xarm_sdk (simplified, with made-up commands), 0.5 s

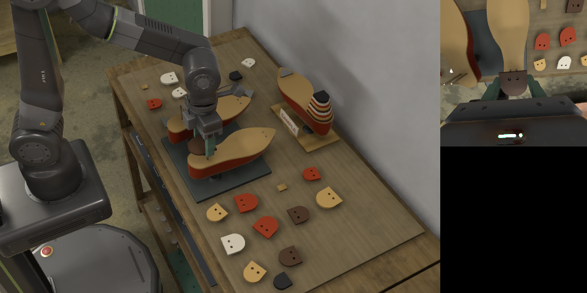R 421 -189 1031, 0 0 -100, 0 -100 0, 58. Base. Camera 106 -909 1919, 29 59 -76, 90 -44 0
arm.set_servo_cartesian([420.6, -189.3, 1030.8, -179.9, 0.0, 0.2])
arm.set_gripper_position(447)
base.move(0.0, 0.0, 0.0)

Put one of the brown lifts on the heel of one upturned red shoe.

arm.set_servo_cartesian([420.1, -189.3, 1013.3, -179.9, 0.0, 0.2])
arm.set_gripper_position(365)
base.move(0.1, 0.0, 0.0)
